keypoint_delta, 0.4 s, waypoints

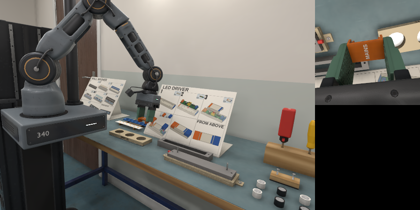R -45 208 790, -13 98 -16, -78 0 62, 43. Base. Camera 351, 1 19 98, 100 -5 0

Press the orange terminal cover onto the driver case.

R501501501490499505506499494 B454500491
